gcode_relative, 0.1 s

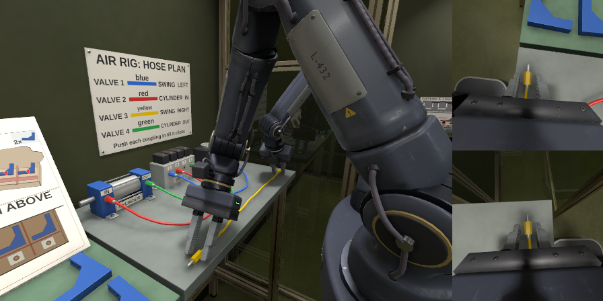R 403 -304 18, 2 -53 -85, -100 -4 0, 28. L 381 240 18, -2 53 -85, 100 4 0, 28. Base. Camera 140 531 320, 50 -83 -26, -85 -52 1

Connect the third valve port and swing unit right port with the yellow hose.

T1 G91 G1 X0.0 Y-0.1 Z0.0 A0.4 B-0.1 C-0.5 S28.4
T2 G91 G1 X-0.2 Y0.8 Z0.5 A-0.2 B-0.3 C0.5 S28.4
